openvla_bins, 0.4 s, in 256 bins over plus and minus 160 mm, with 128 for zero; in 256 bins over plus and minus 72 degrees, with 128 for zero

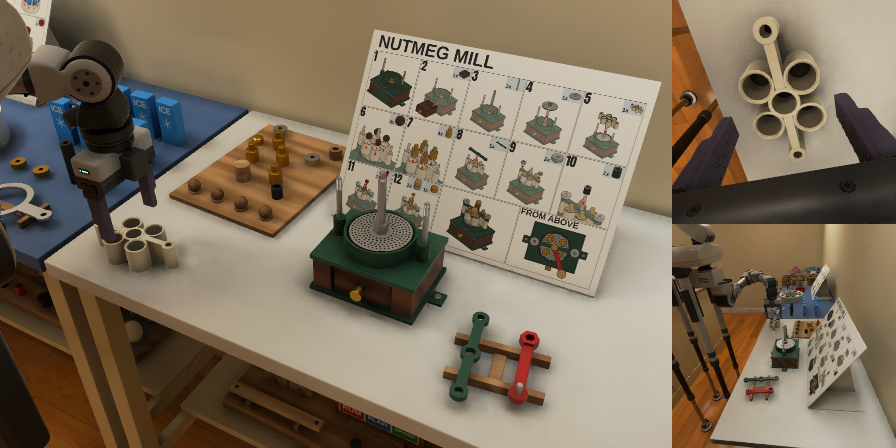R -304 -14 977, 2 80 60, 44 -54 72, 83. Base. Camera 645, -1 -80 -60

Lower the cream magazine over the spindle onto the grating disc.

128 141 137 128 128 128 192 128 128 128
